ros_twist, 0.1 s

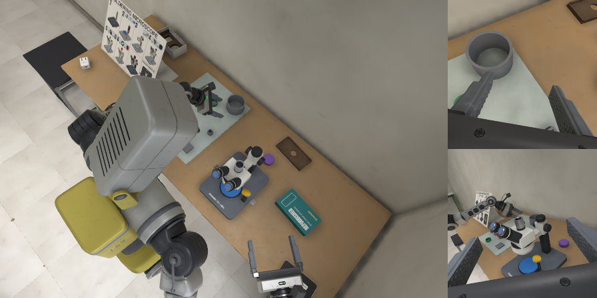R 253 -348 360, 55 83 -7, 83 -56 -1, 110. L 549 202 123, 62 -37 -69, -59 -80 -11, 73. Base. Camera 45 -296 1170, 33 28 -90, 75 -65 7

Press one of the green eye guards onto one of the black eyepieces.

right_twist: {linear: {x: 0.000, y: 0.000, z: 0.000}, angular: {x: 0.00, y: 0.00, z: 0.00}}
right_gripper: {position: 0.110}
left_twist: {linear: {x: 0.059, y: 0.161, z: -0.041}, angular: {x: -0.21, y: -0.05, z: 0.65}}
left_gripper: {position: 0.073}
cmd_vel: {linear: {x: 0.000, y: 0.000}, angular: {z: 0.00}}
